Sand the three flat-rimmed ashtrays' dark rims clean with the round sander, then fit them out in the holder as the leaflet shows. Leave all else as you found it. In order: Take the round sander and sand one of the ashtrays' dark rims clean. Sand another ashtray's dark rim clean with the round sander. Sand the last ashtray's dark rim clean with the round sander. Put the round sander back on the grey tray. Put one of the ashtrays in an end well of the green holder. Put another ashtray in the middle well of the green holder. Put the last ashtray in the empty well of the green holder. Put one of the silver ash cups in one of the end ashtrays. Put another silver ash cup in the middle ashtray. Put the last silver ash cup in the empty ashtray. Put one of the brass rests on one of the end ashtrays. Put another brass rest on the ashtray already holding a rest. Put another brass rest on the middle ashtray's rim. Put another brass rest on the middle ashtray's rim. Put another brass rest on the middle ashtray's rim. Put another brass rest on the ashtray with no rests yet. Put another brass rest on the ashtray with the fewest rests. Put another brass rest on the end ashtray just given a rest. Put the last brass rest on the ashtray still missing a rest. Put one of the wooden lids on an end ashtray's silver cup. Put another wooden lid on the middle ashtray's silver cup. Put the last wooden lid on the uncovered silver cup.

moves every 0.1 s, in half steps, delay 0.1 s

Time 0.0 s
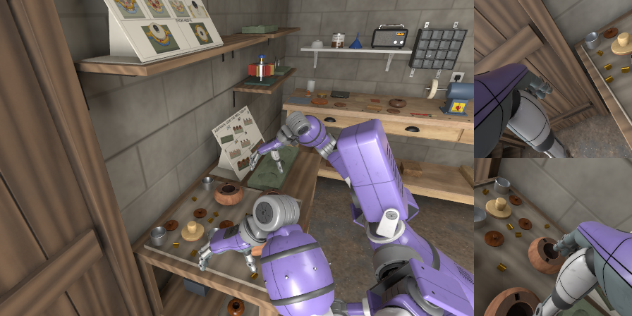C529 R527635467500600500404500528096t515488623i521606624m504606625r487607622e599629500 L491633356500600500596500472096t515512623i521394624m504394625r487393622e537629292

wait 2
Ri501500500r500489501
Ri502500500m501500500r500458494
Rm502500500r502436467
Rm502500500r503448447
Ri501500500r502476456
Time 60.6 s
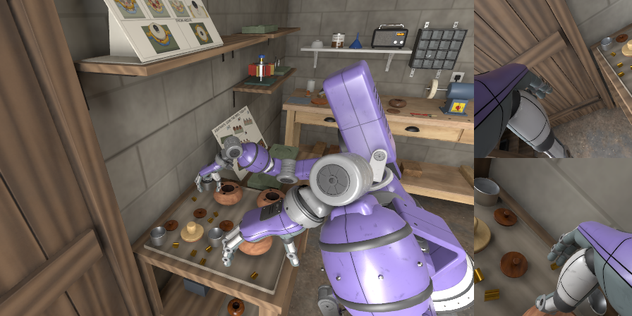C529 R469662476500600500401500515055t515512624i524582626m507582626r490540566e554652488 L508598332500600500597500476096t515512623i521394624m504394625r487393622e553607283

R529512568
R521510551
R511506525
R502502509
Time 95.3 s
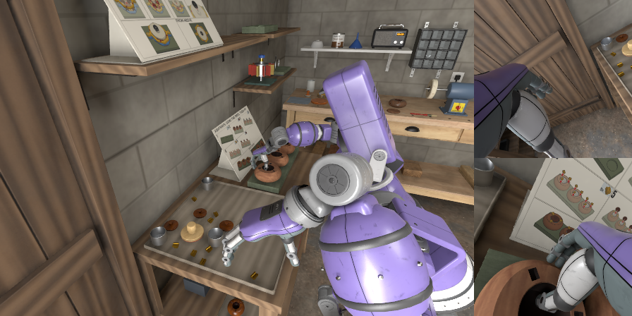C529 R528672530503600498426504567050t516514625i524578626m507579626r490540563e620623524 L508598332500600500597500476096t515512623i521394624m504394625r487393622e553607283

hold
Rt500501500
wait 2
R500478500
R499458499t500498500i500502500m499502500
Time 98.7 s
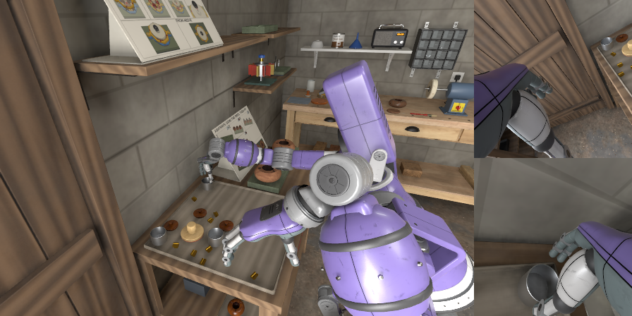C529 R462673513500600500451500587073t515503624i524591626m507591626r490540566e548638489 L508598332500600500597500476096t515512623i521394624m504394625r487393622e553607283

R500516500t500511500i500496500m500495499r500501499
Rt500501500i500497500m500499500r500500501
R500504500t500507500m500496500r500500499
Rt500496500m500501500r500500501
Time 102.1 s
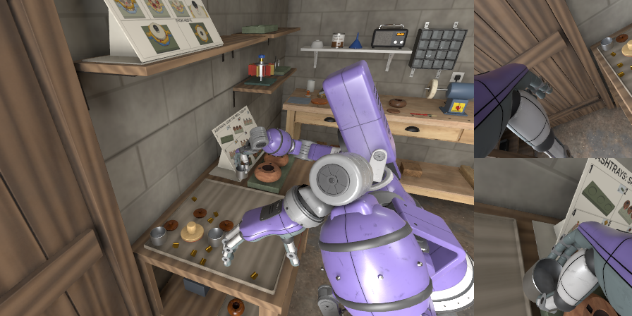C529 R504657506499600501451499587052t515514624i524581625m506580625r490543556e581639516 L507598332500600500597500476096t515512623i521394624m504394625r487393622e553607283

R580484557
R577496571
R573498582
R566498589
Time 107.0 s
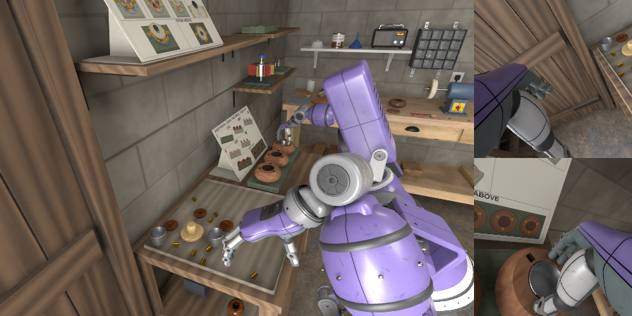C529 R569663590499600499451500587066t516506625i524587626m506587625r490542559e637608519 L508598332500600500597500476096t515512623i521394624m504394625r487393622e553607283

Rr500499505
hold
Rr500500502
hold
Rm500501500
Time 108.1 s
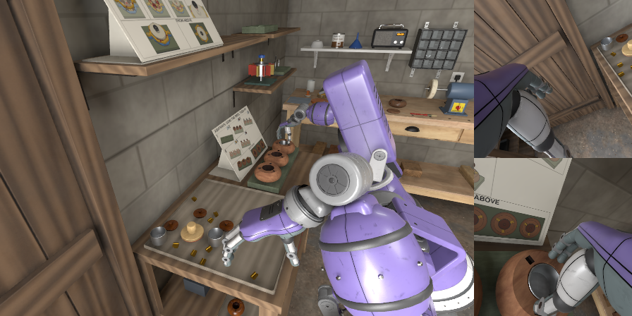C529 R569661590499600499451501587067t515506625i524587626m506590625r490540566e637607519 L508598332500600500597500476096t515512623i521394624m504394625r487393622e553607283

R458492425500492500500
R447494408500490500500
R446496406499490499500
R447498405499490499500
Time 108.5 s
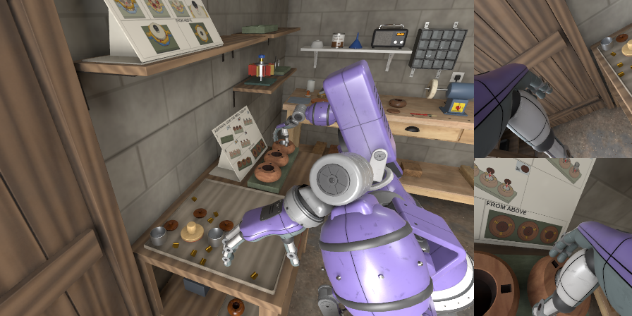C529 R561659576499600499447500585073t515503625i524591626m506590625r490540566e640605517 L508598332500600500597500476096t515512623i521394624m504394625r487393622e553607283

R445498405500488500500
R446498403499488501500e490514506
R446498403499488501500
R445498405500490500500
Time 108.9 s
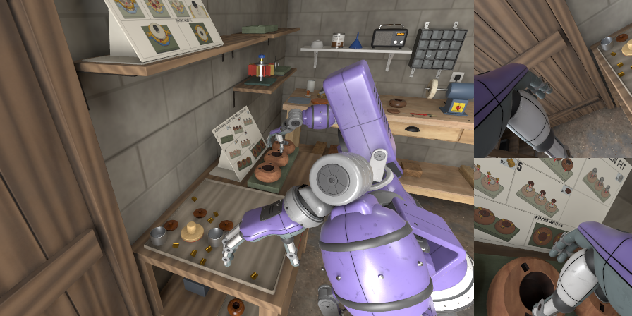C529 R550659556499600499440500580073t515503625i524591626m506591625r490540566e638605518 L508599332500600500597500476096t515512623i521394624m504394625r487393622e553607283

R445500405499490499500
R446500403499488499500
R446500406500488500500
R446500406500488500500
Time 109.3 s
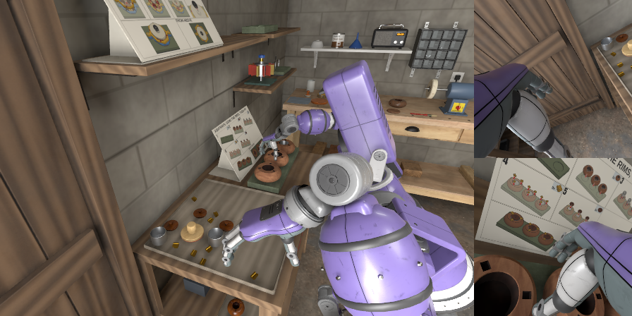C529 R538658535500600499434501575073t515503625i524591626m506591625r490540566e631611521 L507598332500600500597500476096t515512623i521394624m504394625r487393622e553607283

R445502402500488500500
R447502405500490500500
R445504405500490500500
R446504406500488500500e403554493
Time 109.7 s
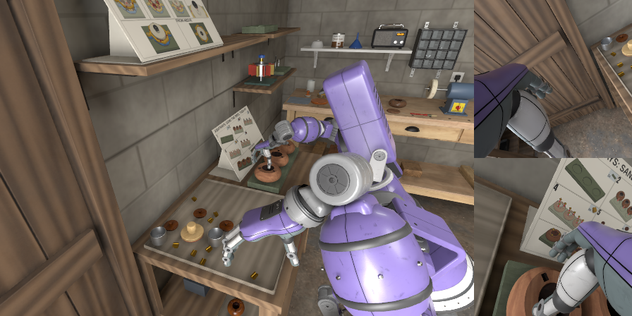C529 R529659518500600500429500570073t515503625i524591626m506591625r490540566e616623524 L508598332500600500597500476096t515512623i521394624m504394625r487393622e553607283

R446504406499488499500e403544487
R447504405500490500500
R446506403500490500500
R446508403500488500500
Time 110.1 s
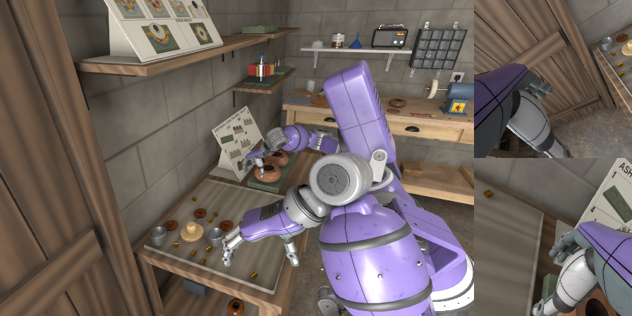C529 R516659495500600499423500564073t515503625i524591626m506591625r490540566e595633521 L508598332500600500597500476096t515512623i521394624m504394625r487393622e553607283

R445508405500488500500
R447508405500490500500e408518451
R446508403500490500500e412512447
R446508403500488500500e421500447
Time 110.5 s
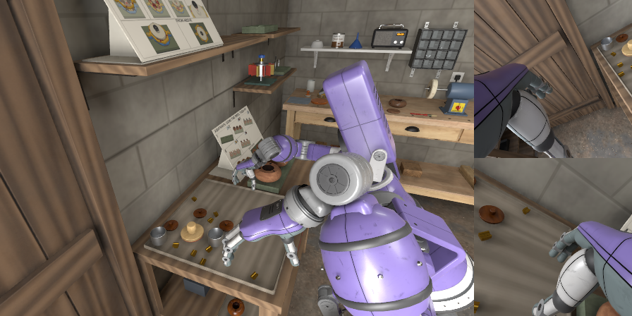C529 R504661475500600500418500558073t515503625i524591626m506591625r490540566e574639512 L508598332500600500597500476096t515512623i521394624m504394625r487393622e553607283

R446510403500488500500e425490446
R447508408500490500500e431492444
R449510406499490501500e434500435
R447510405500488503500e440502430
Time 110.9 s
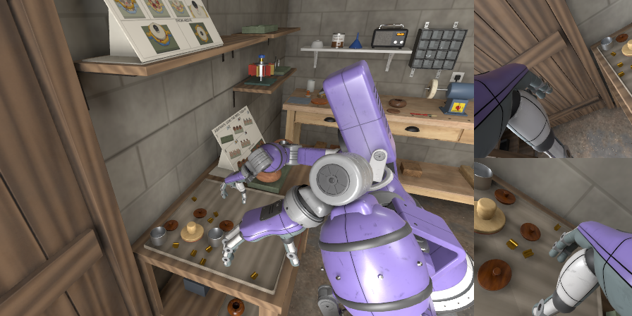C529 R493663455501600500414501551073t515503625i524591626m506591625r490540566e557638500 L508599332500600500597500476096t515512623i521394624m504394625r487393622e553607283

R447512405501488501500e445500426
R449512409500490500500e450498426
R452512417499490501500
R460510431499492501500
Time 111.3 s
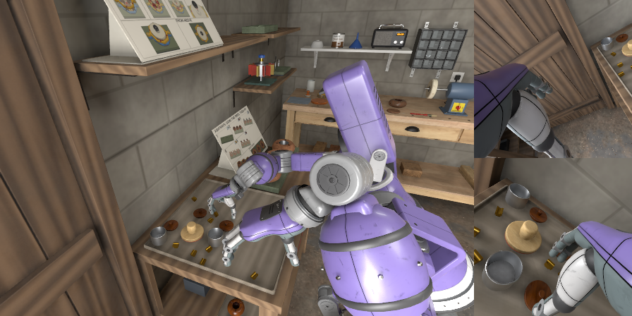C529 R483665438501600500411500545073t515503625i524591626m506591625r490540566e545638484 L508598332500600500597500476096t515512623i521394624m504394625r487393622e553607283

R473506452500494503500
R486504475
R496502493
hold
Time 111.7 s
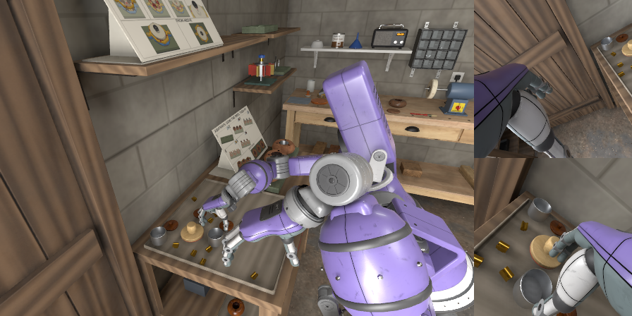C529 R476667424500600500408500540073t515503625i524591626m506591625r490540566e540638475 L508598332500600500597500476096t515512623i521394624m504394625r487393622e553607283

hold
R500522500
R500542500
R501546501
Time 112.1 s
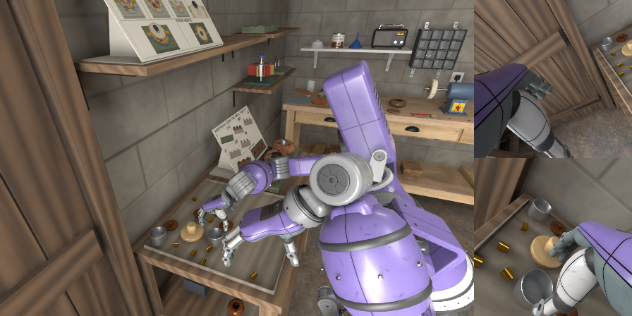C529 R476668424499600500408499540073t515503625i524591626m506591625r490540566e541639475 L508598332500600500597500476096t515512623i521394624m504394625r487393622e553607283

R500534503t500502500i500498500m500497500
R500524500t500503500i500499500m500498500
R500516500t500510500i500495500m500495499r500501498
R500510500t499500500i500501500m500499500r500500501
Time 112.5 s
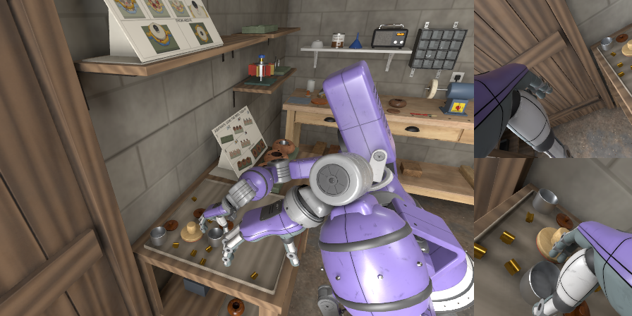C529 R476675424500600500408500540071t515503625i524590626m506589625r490540566e542643475 L508598332500600500597500476096t515512623i521394624m504394625r487393622e553607283

Rt500508500i500496500m500495500r500500499
R500500500t500497500i500501500m500501501r500500501
Rt500501500i500498500m500498500
Rt500503500i500496500m500495500r500500501
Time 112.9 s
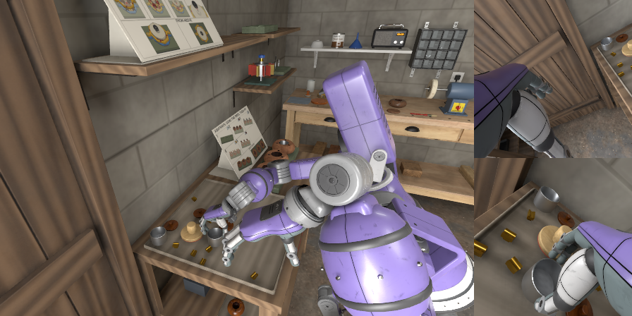C529 R476677424500600500408500540061t515510625i524587626m506585625r490540565e542644475 L508598332500600500597500476096t515512623i521394624m504394625r487393622e553607283

Rt500503500i500496500m500495500
Rt500503500i500496500m500495500
Rt500498500i500496500m500495500
Ri500495500m500499500
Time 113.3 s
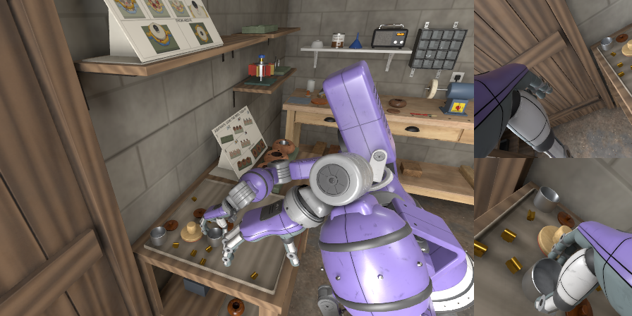C529 R476677424500600500408500540057t515511625i524583626m506581626r490540566e542644475 L508598332500600500597500476096t515512623i521394624m504394625r487393622e553607283

Ri500495500
Rt500499500i500495500
Rt500501500i500499500m500499500
Rt500510499i499496499m500494499r500500499
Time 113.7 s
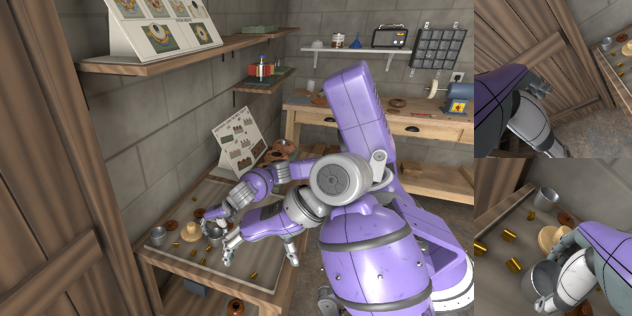C529 R476677424499600500408500540057t515508625i524579626m506580626r490540566e542644475 L508598332500600500597500476096t515512623i521394624m504394625r487393622e553607283

Rt501520498i499493499m500490498r500500497
Rt502524497i499489498m500489497
Rr500500497
Rt501524496i499486498m500487497r500500497
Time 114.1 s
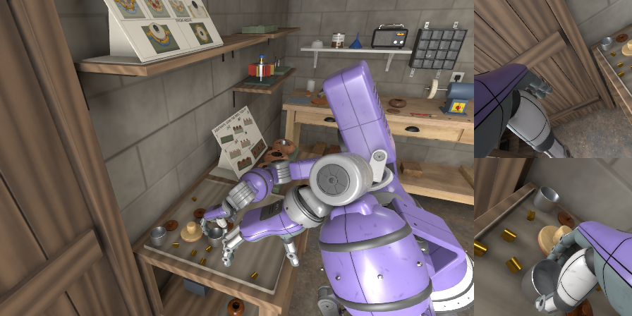C529 R476677424500600500408500540052t515511624i524578625m506578625r490540563e542644475 L508598332500600500597500476096t515512623i521394624m504394625r487393622e553607283

hold
Rr500500497
Rr500501497
R500496500
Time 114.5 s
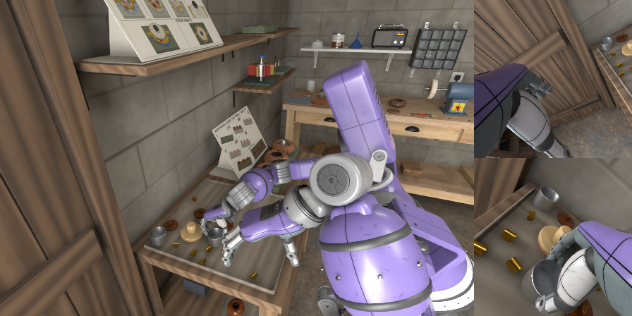C529 R476677424500600500408500540052t515511624i524577625m507577625r490540560e542644475 L508598332500600500597500476096t515512623i521394624m504394625r487393622e553607283

R500478500t502525496r500501497e496484501
R500460500e491472502
R503462506
R508472512r500501499
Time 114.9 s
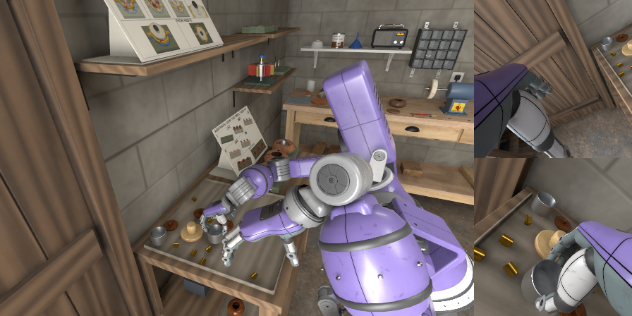C529 R476673424499600500408499540052t515511624i524577625m507577625r490541557e542641475 L508598332500600500597500476096t515512623i521394624m504394625r487393622e553607283

R522476537
R536476564
R548478583
R553480589500500497500
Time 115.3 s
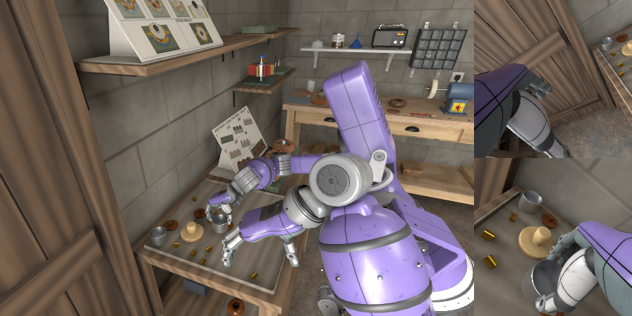C529 R481667434499600500408499540052t515511624i524577625m507577625r490542556e545640483 L507598332500600500597500476096t515512623i521394624m504394625r487393622e553607283

R554482594500500497500e559490581
R555480595e568486582
R554478594e572486575
R554480591e578486570
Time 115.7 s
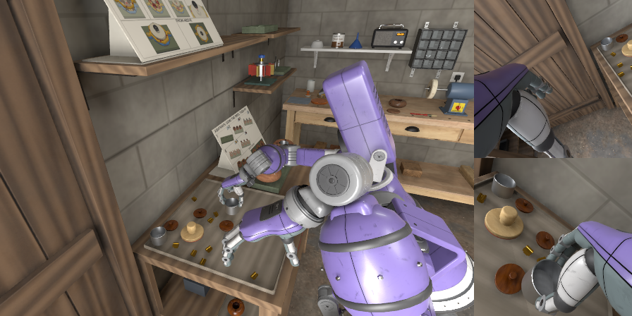C529 R493663454499600500408500540052t515511624i524577625m507577625r490542556e557638500 L508598332500600500597500476096t515512623i521394624m504394625r487393622e553607283

R553482592
R554482594
R554482594
R554480594t503525496r500501500
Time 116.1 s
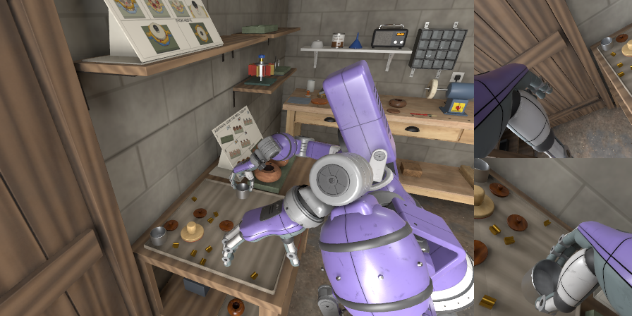C529 R504659473500600500408500540052t515511624i524577625m507577625r490542556e575635514 L508598332500600500597500476096t515512623i521394624m504394625r487393622e553607283

R554480594
R556480592
R556480592
R553482592
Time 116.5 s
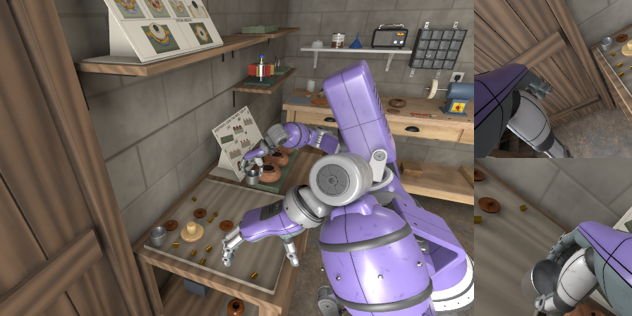C529 R515655491500600500408500540052t516511624i524577625m507577625r490543556e597629522 L507599332500600500597500476096t515512623i521394624m504394625r487393622e553607283

R557488597
R555494595
R557496597
R554496594e585452484
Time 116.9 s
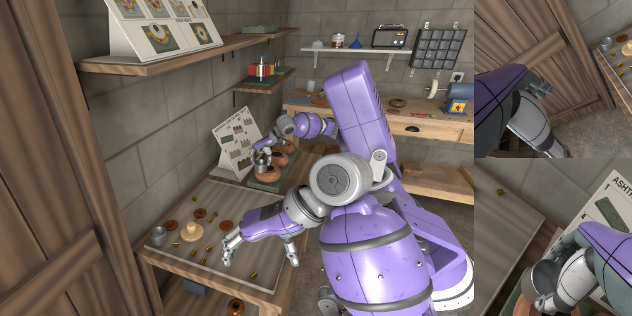C529 R528653513500600500408500540052t516511624i524577625m507577625r490543556e620619524 L508598332500600500597500476096t515512623i521394624m504394625r487393622e553607283

R554498594e571460480
R555498595e564464478
R555498595e549472480
R557498597e541482482
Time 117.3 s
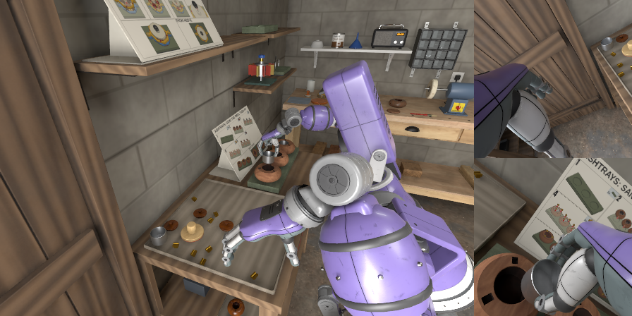C529 R538652531500600500408500540052t516511624i524577625m507577625r490543556e635610520 L508598332500600500597500476096t515512623i521394624m504394625r487393622e553607283

R555500595
R553500589
R539502565
R523504538
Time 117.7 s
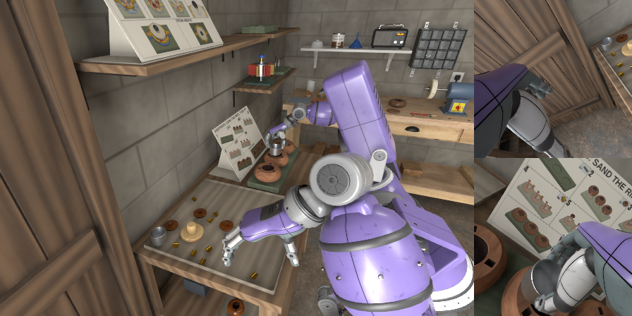C529 R551652553500600500408500540052t516511624i524577625m507577625r490543556e642606517 L508598332500600500597500476096t515512623i521394624m504394625r487393622e553607283

R510506518
R504506507
hold
R501502501
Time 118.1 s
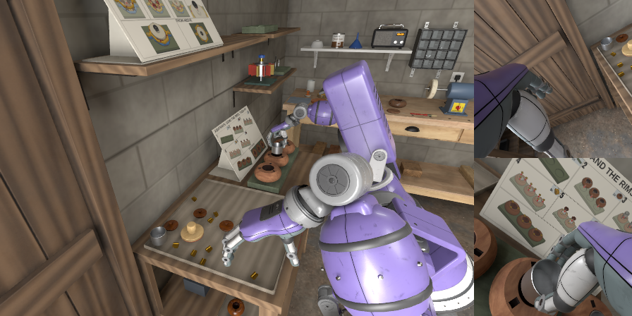C529 R553653556500600500408500540052t516511624i524577625m507577625r490543556e643606516 L508598332500600500597500476096t515512623i521394624m504394625r487393622e553607283

hold
R500500500
R499502499
R497510500t501525496m499488497
R499518501
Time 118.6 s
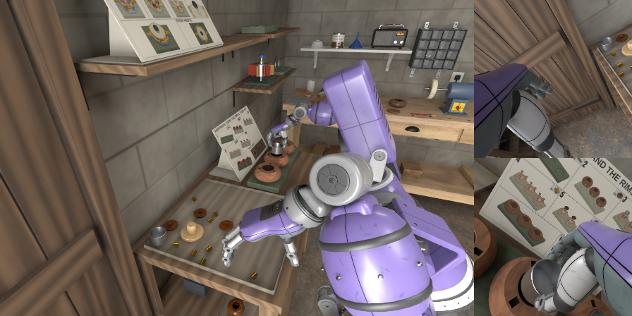C529 R553654556500600500408500540052t516511624i524577625m507577625r490543556e643606516 L508598332500600500597500476096t515512623i521394624m504394625r487393622e553607283

R499518501500500503500
R500514500
R500508500500500500500
R500506500
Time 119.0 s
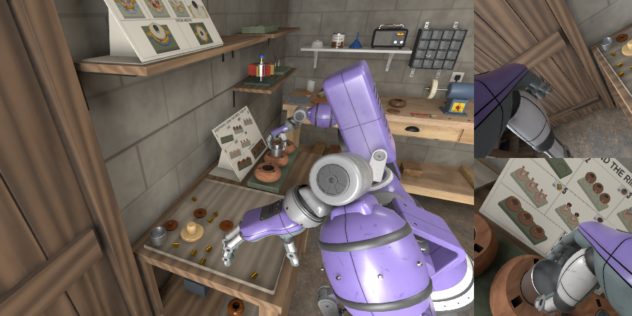C529 R553657556499600500408499540052t516511624i524577625m506577625r490543556e643606516 L508598332500600500597500476096t515512623i521394624m504394625r487393622e553607283

hold
hold
hold
R500512500
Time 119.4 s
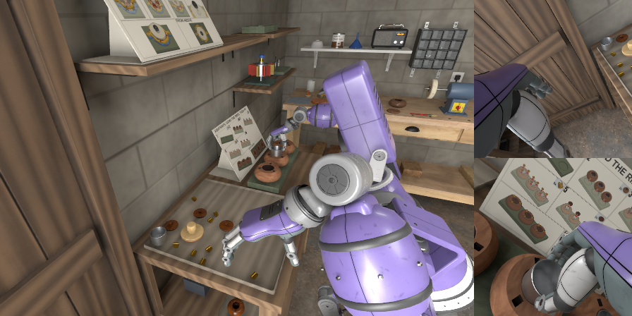C529 R553658556500600500408500540052t516511624i524577625m506577625r490543556e643607516 L508598332500600500597500476096t515512623i521394624m504394625r487393622e553607283

R500524500
R500524500
R500518500t500525496
R500514500
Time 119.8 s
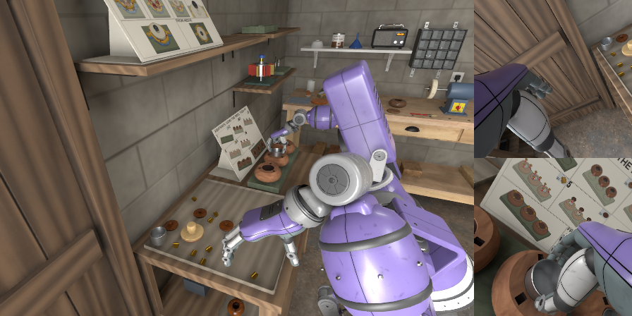C529 R553662556500600500408500540052t516511624i524577625m506577625r490543556e642607517 L508598332500600500597500476096t515512623i521394624m504394625r487393622e553607283

R500510500t500519498i499490499m500491498
R500504500t501506500i500497500m500497500
Rt501499500i500501500m500501500
Rt501499500
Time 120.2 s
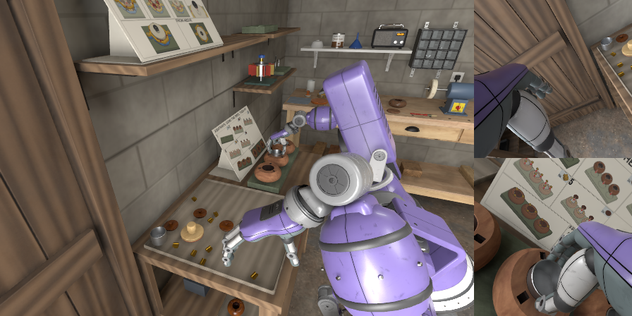C529 R553664556500600500408500540052t515510624i524577626m506577625r490543556e642607517 L508598332500600500597500476096t515512623i521394624m504394625r487393622e553607283

Rt500499500i500502500m500502500
Rt500498500i500502500m500503500
Rt500495500i500508500m500508500r500499501
Rt500496500m500510500r500499505
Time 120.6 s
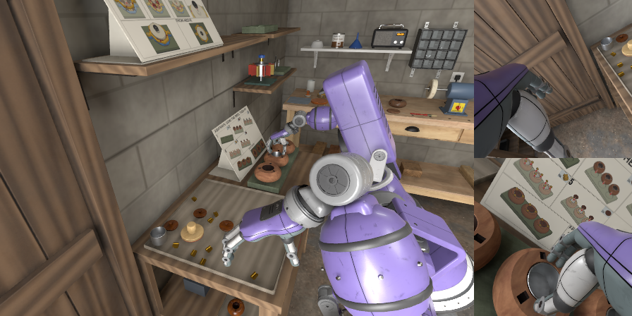C529 R553664556500600500408500540058t516507624i524580626m506580625r490543556e642607517 L508598332500600500597500476096t515512623i521394624m504394625r487393622e553607283

Rt499500500r500499505
Rm500505500r500499505
Rm500501500r500499505
Rt500501500m500498500r500499504
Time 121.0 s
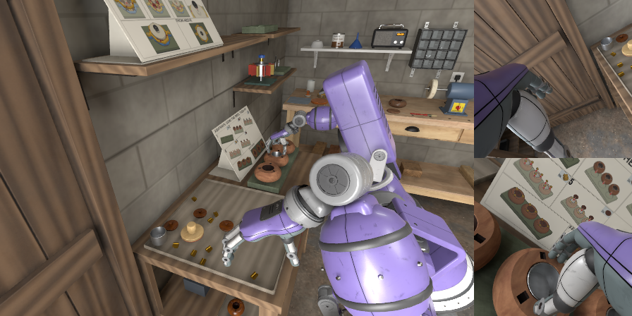C529 R553664556500600500408500540067t515506624i524587626m506589625r490542562e642607517 L508598332500600500597500476096t515512623i521394624m504394625r487393622e553607283

Rr500499504
Rr500499502
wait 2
R499490499
R497480497
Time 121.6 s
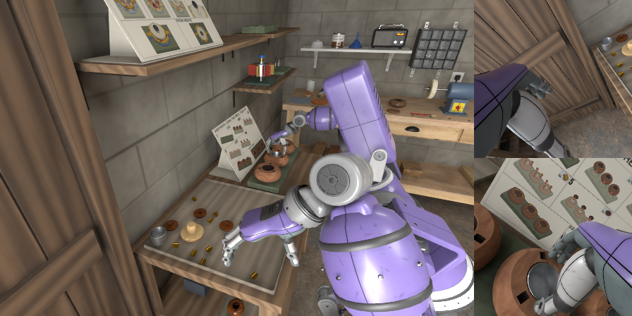C529 R553663556500600500408500540066t515506624i524587626m506587625r490540566e642607517 L508598332500600500597500476096t515512623i521394624m504394625r487393622e553607283

R495480491
R486486481500498500500t500497500i499503500m500503500
R460488455500492500500t500496500i499504500m500504500
R437488430500488500500t500497500
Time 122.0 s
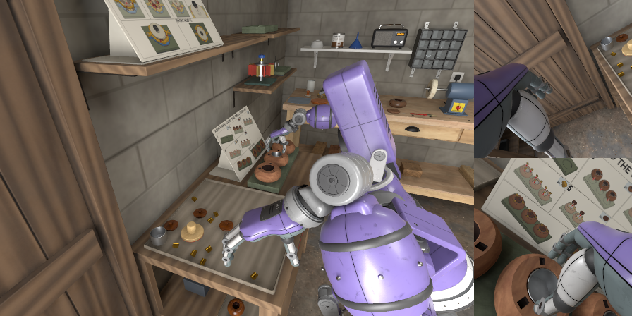C529 R551660554499600500408499540067t515506624i524587626m506587625r490540566e642606517 L508598332500600500597500476096t515512623i521394624m504394625r487393622e553607283

R425490416500488500500i500502500
R426492414500488500500
R427492415500488500500
R424492415500486500500
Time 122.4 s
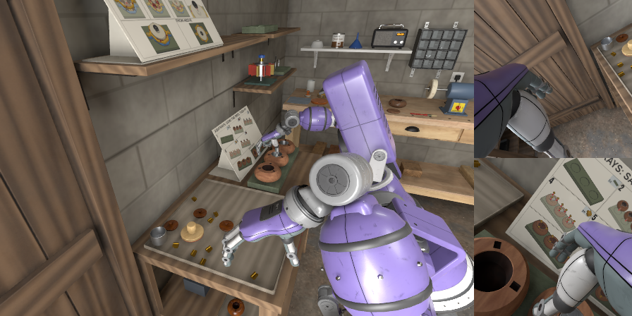C529 R537658538500600500405500532073t515503624i523591626m506591625r490540566e634610520 L507598332500600500597500476096t515512623i521394624m504394625r487393622e553607283

R427494418500486500500
R426496414500486500500
R427498415500488500500e413542508
R425500416500488500500
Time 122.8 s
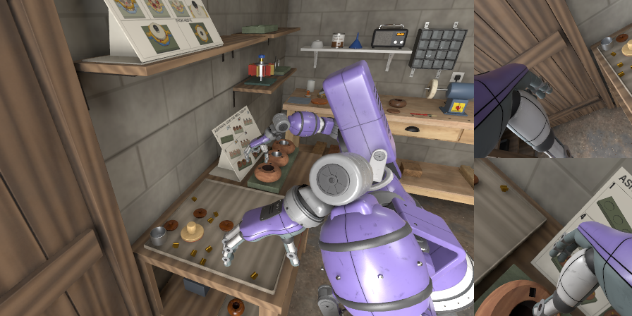C529 R521656520500600500402500522073t515503624i523591626m506591625r490540566e619620524 L508598332500600500597500476096t515512623i521394624m504394625r487393622e553607283

R424500415500488500500
R427502415500488500500
R427502415499486501500
R424506412499486501500
